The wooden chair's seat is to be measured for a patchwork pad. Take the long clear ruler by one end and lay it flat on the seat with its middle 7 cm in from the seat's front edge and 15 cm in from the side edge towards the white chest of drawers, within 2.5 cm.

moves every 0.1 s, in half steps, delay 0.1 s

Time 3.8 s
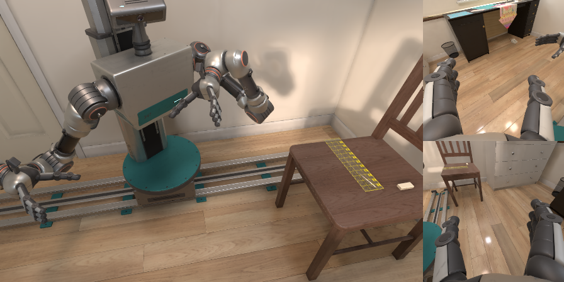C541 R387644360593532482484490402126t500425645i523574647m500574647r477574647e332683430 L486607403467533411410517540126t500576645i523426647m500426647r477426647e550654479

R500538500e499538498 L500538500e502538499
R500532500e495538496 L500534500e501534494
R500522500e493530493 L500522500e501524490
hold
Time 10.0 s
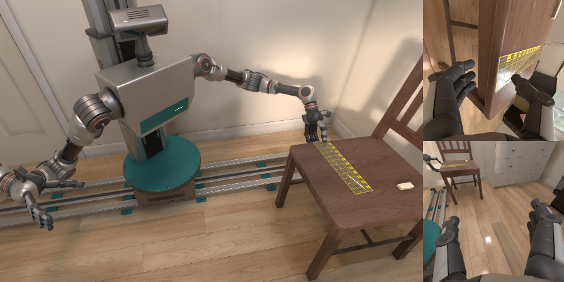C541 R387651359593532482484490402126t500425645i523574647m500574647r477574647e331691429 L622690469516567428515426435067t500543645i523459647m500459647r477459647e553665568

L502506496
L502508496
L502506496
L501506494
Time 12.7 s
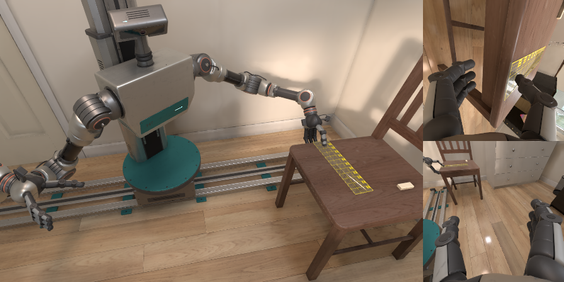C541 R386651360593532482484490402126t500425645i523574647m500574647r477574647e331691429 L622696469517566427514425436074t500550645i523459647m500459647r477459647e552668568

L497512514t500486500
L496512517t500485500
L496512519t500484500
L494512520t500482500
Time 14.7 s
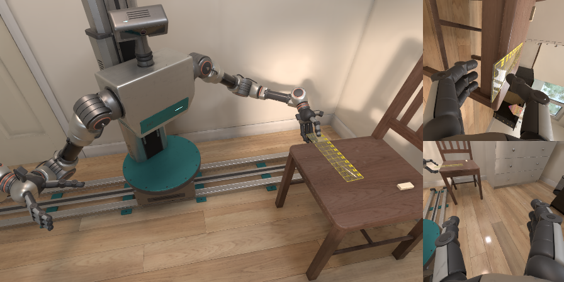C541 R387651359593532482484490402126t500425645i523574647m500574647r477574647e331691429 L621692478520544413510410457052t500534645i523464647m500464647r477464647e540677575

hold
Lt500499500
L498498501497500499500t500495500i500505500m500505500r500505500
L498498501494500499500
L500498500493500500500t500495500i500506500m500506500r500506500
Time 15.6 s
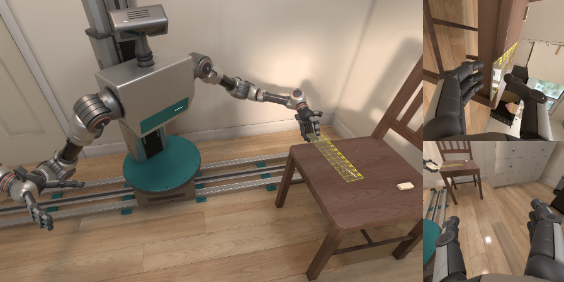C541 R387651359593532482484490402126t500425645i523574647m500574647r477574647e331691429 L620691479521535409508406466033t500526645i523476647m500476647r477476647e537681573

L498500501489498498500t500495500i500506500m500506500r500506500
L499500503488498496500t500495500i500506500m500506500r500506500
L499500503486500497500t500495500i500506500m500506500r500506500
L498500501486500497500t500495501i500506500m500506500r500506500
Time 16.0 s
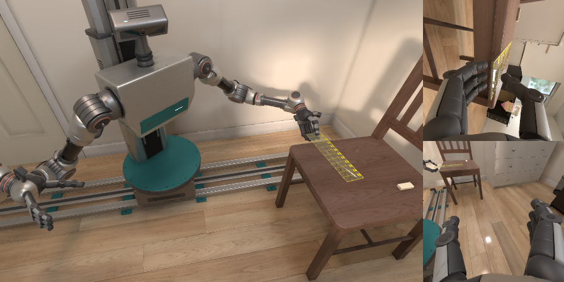C541 R387651359593532482484490402126t500425645i523574647m500574647r477574647e331691429 L620690479522527406506404474022t500521645i523482647m500482647r477482647e533686571

L500500500487498499500t500495500i500506499m500506499r500506499
L499502503489498498500t500495500i500506500m500506500r500506500
L499500503489498498500t500494500i500506500m500506500r500506500
L498500501489500498500t500495500i500505500m500505500r500505500
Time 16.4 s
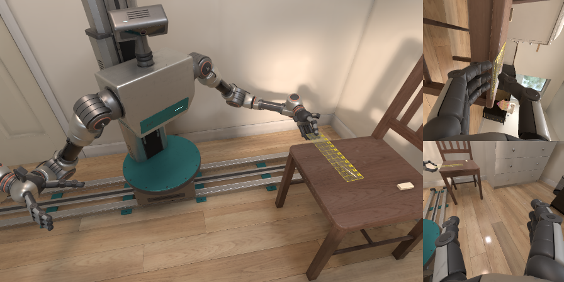C541 R387651359593532482484490402126t500425645i523574647m500574647r477574647e331691429 L620690480524518405505402483009t500516645i523489647m500489647r477489647e530690568

L500500500492500498500t500495500i500506500m500506500r500506500
L500502500492500498500t500495500i500505500m500505500r500505500
Lt500495500
L500500500494500499500t500496498i500503498m500503498r500503498
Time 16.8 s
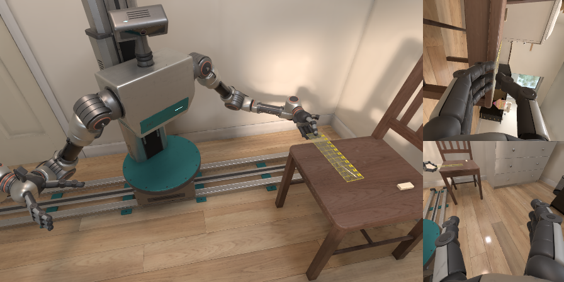C541 R387651359593532482484490402126t500425645i523574647m500574647r477574647e331691429 L620690480524512404503401488000t500512646i523494647m500494647r477494647e529693565

L500500500494498499500t500486493i500508496m500508496r500508496
L500500500t500478487i500512494m500512494r500512494
L498498501497500499500t500476485i500513493m500513493r500513493
Lt500476486i500514493m500514493r500514493
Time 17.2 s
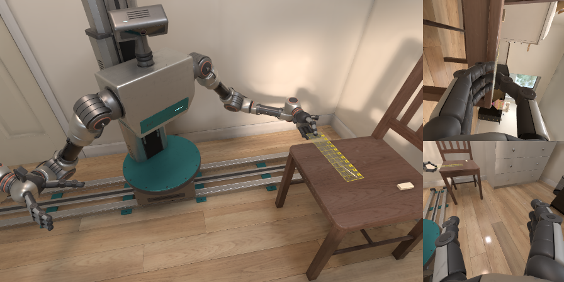C541 R387651359593532482484490402126t500425645i523574647m500574647r477574647e331691429 L620690480524509403503400491000t500510644i523495646m500495646r477495646e528694564

hold
Lt500477487i500513494m500513494
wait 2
Le502496506
Le505486518
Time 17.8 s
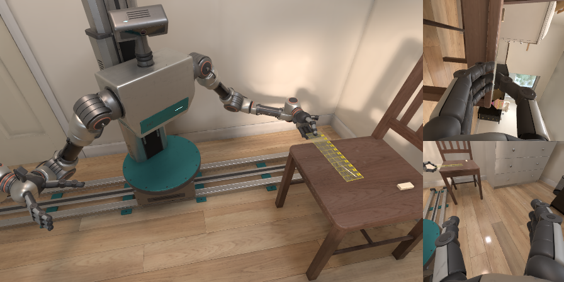C541 R387651359593532482484490402126t500425645i523574647m500574647r477574647e331691429 L620690480524509403503400491000t500510644i523495646m500495646r477495646e528694564

L500498500497500499500e506482525
L501486497493498497500e502490518
L500472496488496496500
L497452495480492494500
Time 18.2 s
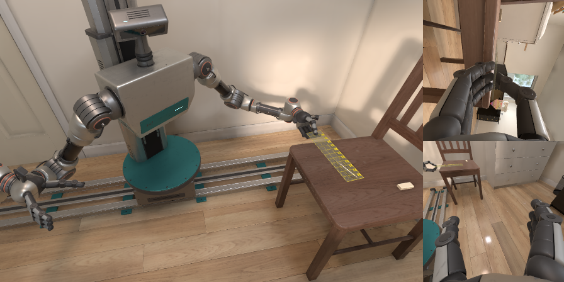C541 R387651359593532482484490402126t500425645i523574647m500574647r477574647e331691429 L620687479526504403501400496000t500510644i523495646m500495646r477495646e528692567

L493438488474490493500
L481436467473484491500
L470444445476476492500
L459466424484470494500
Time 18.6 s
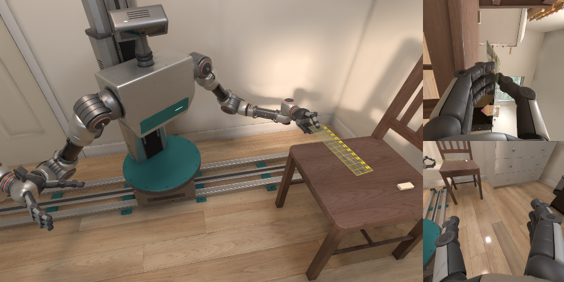C541 R387651359593533482484490402126t500425645i523574647m500574647r477574647e331691429 L616674472537486408495401513000t500510645i523495646m500495646r477495646e520700560

L449486409493466497500t500476486r500512495
L445496402497464499500
L446498404499464498500
L448496403499466498500e522494493
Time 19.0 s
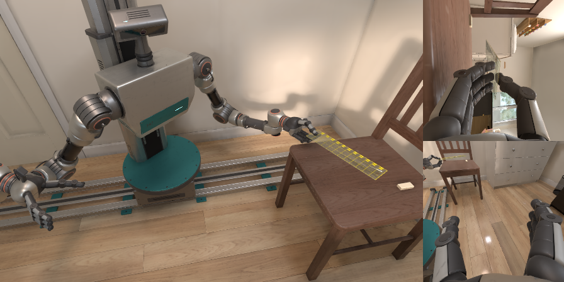C541 R387651359593533482484490402126t500425645i523574647m500574647r477574647e331691429 L606672452560483422489401514000t500510645i523495646m500495646r477495646e512706551

L446496404497466499500e550482490
L447502406499464498500e526502441
L447502406500464500500
L448500403500466500500
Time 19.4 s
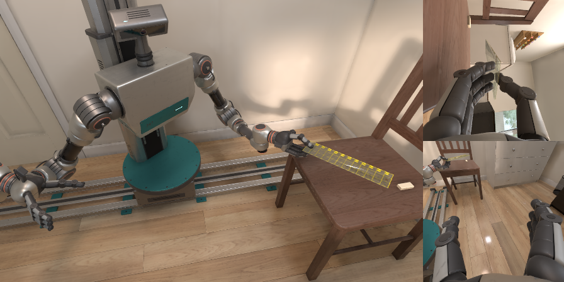C541 R387651359593533482484490402126t500425645i523574647m500574647r477574647e331691429 L593672429580482442485402511000t500510645i523495646m500495646r477495646e516707539

L449504405500466500500
L454522413501468502500
L461542428501472502500
L474560452501478502500
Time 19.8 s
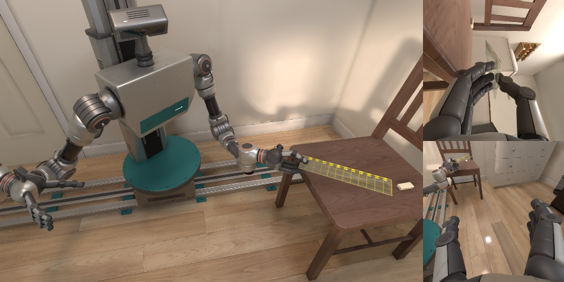C541 R387651359593533482484490402126t500425645i523574647m500574647r477574647e331691429 L584678412591483462484401506000t500510645i523495646m500495646r477495646e506709512

L487566475500486504500
L495552489502494506500
L500536496503498508500
L500524500504500510500
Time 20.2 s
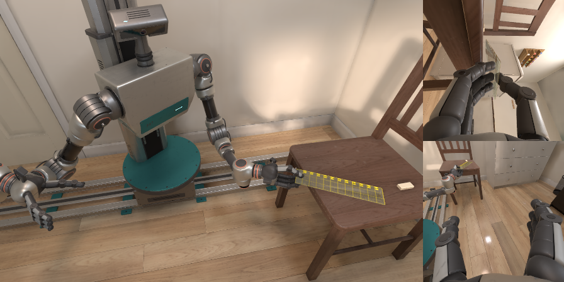C541 R387651359593533482484490402126t500425645i523574647m500574647r477574647e331691429 L583688410593487466488401504000t500510645i523495646m500495646r477495646e502709507

L500516500503500508500
L500508500
L500504500501500502500
hold
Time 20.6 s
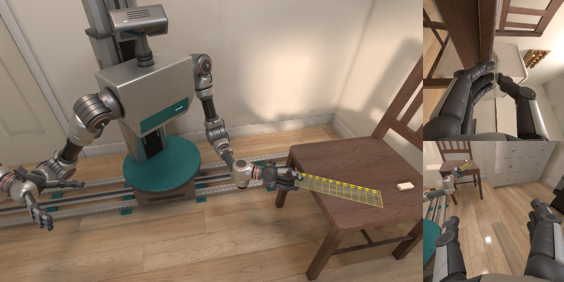C541 R387651359593532482484490402126t500425645i523574647m500574647r477574647e331691429 L583690410594491466492400503000t500510645i523495646m500495646r477495646e501709507

hold
Lt500482491i500509496m500509496r500509496
Lt500495498i500503499m500503499r500503499
Lt500501500i500499500m500499500r500499500
Lt500501500r500498500
Lt500501500i500498500m500498500r500498500
Lt500502500i500498500m500498500r500498500
Lt500506499i500491500m500491500r500492500
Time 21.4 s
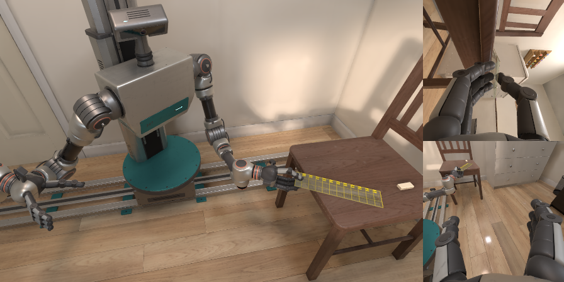C541 R387651359593532482484490402126t500425645i523574647m500574647r477574647e331691429 L583690410594491466492400503002t500513645i523493646m500493646r477493647e501709507

Lt500507500i500491500m500491500r500491500
Lt500504500
hold
L497500502t500502500i500496500m500496500r500496500
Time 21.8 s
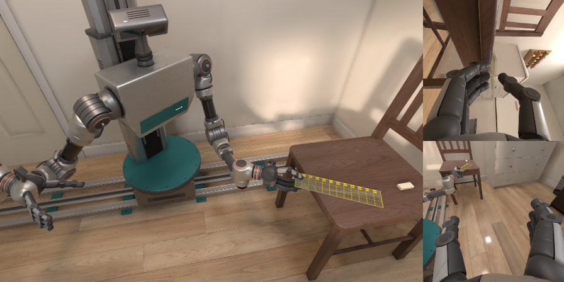C541 R387651359593532482484490402126t500425645i523574647m500574647r477574647e331691429 L583690410594491466492400503016t500518645i523485646m500485646r477485647e501709507

L483498506501502502500t500507500i500492500m500492500r500492500
L465498513502504506500t500513500i500487500m500487500r500487500
L445498521504504510500t500517500i500483500m500483500r500483500
L433492526506506513500t500519500i500482500m500482500r500482500
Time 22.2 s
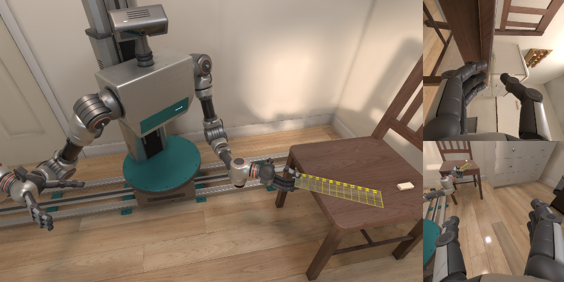C541 R387651359593532482484490402126t500425645i523574647m500574647r477574647e331691429 L576690412593496464496400501039t500529645i523472647m500472647r477472647e494711510

L433480526507508519500
L441466523512508526500
L460452516514506529500e460496474
L476446511514506529500e508494464
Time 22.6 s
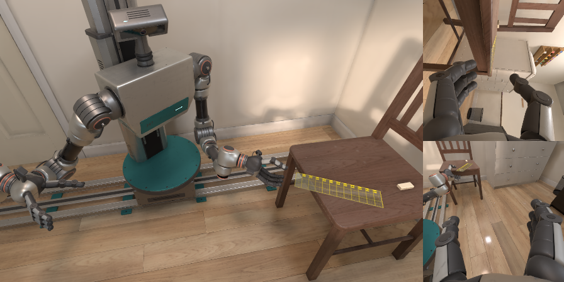C541 R387651359593532482484490402126t500425645i523574647m500574647r477574647e331691429 L564685417590513459511401495064t500541645i523460647m500460647r477460647e481712509

L483450506513508527500e535492461
L486458504512506523500e537490462
L490468504509504518500e532488468
L494480502505502511500e524492478
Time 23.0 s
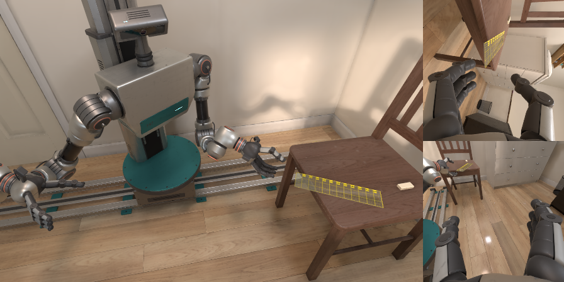C541 R387651359593532482484490402126t500425645i523574647m500574647r477574647e331691429 L560675418584533456529405485065t500542645i523460647m500460647r477460647e488710502

L498492501503502505500e512496490
L500498500e504498495
Le502498499
L500500500
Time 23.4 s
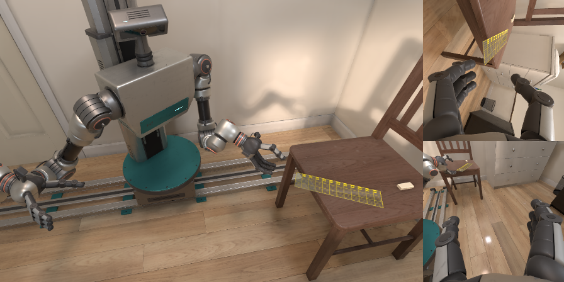C541 R387651360593532482484490402126t500425645i523574647m500574647r477574647e331691429 L559674418582537456532407483065t500542645i523460647m500460647r477460647e490710501

hold
hold
hold
hold
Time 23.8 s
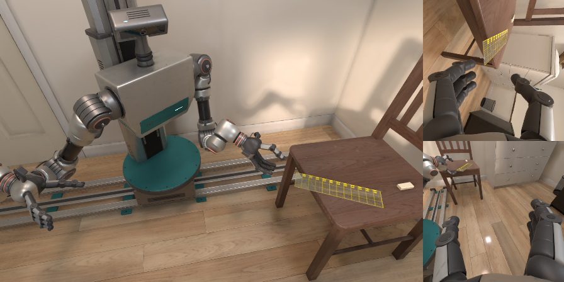C541 R387651359593532482484490402126t500425645i523574647m500574647r477574647e331691429 L559674418582537456532407483065t500542645i523460647m500460647r477460647e490710501

hold
hold
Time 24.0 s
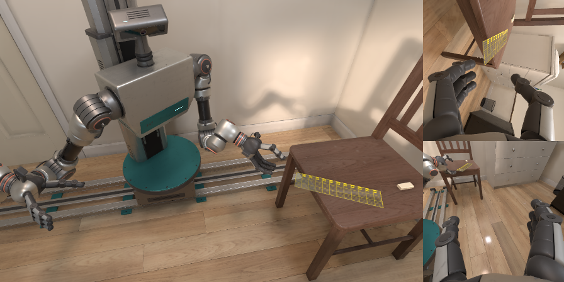C541 R387651359593532482484490402126t500425645i523574647m500574647r477574647e331691429 L559674418582537456532407483065t500542645i523460647m500460647r477460647e490710501

hold
hold
hold
hold
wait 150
done
